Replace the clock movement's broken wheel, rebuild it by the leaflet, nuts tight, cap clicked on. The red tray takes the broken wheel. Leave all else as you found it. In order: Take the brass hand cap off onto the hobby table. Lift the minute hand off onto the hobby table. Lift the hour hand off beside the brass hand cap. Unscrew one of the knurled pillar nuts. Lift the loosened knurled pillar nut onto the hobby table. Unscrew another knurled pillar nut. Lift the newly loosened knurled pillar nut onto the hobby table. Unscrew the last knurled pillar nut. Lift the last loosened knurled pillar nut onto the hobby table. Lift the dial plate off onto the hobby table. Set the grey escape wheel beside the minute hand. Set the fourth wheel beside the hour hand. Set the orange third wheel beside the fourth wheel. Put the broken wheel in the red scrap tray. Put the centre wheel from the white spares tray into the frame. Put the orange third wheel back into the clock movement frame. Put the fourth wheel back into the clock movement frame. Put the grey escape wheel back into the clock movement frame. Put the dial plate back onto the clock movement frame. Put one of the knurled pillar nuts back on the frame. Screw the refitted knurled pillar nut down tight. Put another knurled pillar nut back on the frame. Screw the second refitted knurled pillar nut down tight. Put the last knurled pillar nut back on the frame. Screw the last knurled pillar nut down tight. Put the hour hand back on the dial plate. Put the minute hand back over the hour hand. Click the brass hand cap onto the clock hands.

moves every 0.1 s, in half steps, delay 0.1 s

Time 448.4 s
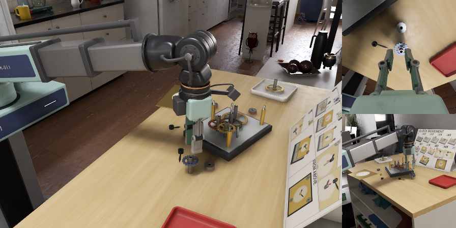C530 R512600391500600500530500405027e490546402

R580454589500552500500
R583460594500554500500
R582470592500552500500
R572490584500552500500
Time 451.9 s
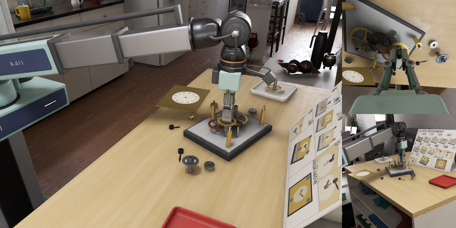C530 R537596418500600500466500406011e513542424

R492432502
R481458503
R453486505
R423510510
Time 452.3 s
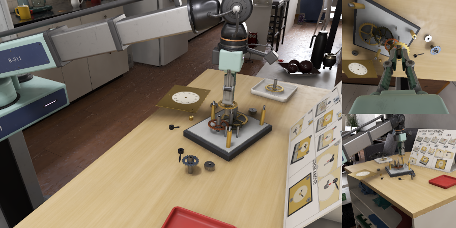C530 R536583419500600500466500406011e512532425

R394526514
R377536516
R369544518
R366548518
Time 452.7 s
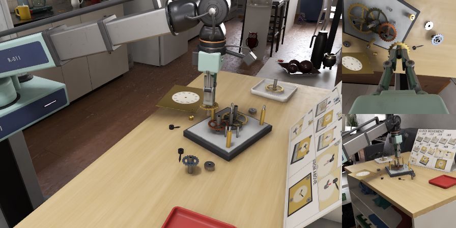C530 R524585420500600500466500406011e498535427

R368550517
R374550515
R394556514
R417564511
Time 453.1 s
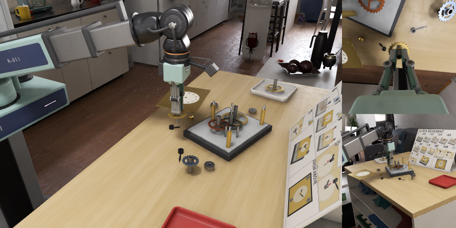C530 R500593423500600500466500406011e477542430

R447568508
R472566504
R489552501
R496538502
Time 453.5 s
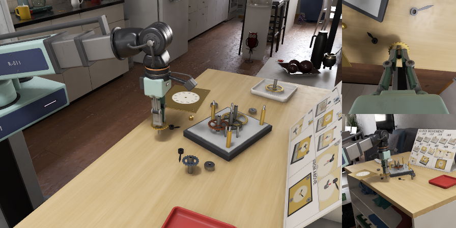C530 R490603425500600500466500406011e466552432

R498520501
hold
hold
hold
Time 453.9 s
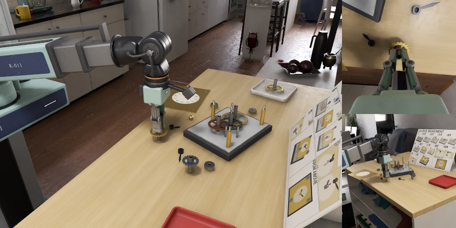C530 R489609425500600500466500406011e466556432

R500502500500500500516
hold
hold
R500500500
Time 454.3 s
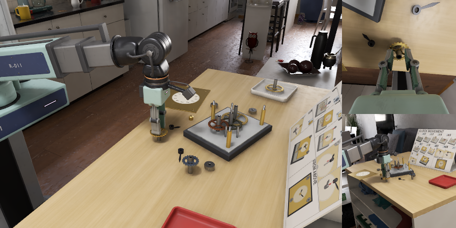C530 R489609425500600500466500406026e466556432

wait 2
R500484500
R503466501
R513448500
R528438501
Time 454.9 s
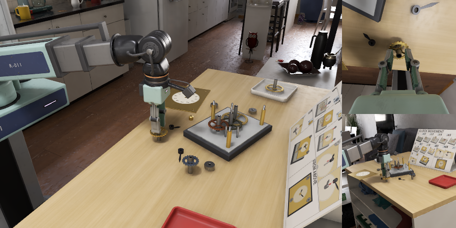C530 R489607425500600500466500406027e466554432

R558442503
R586450504
R612456506
R627458504
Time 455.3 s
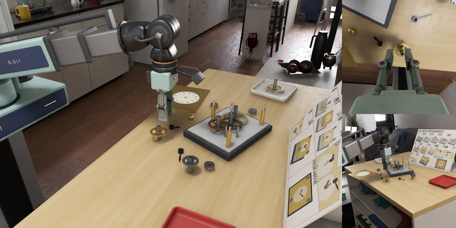C530 R497598425500600500466500406027e473546432

R635458507
R637458506
R624464506
R605472505
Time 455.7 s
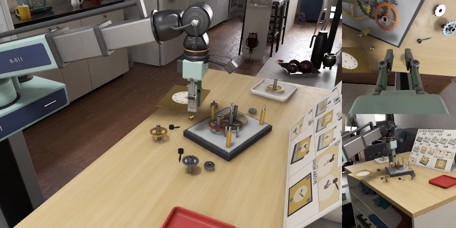C530 R518591426499600500466499406027e494540432

R573494504
R544516501
R521534500
R507542501
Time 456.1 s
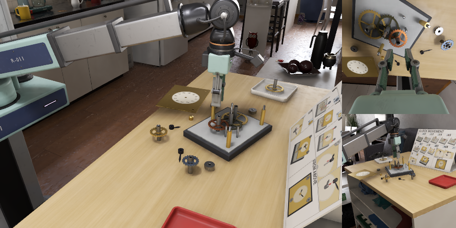C530 R531588427499600500466499406027e508537432

R503534501
hold
hold
hold
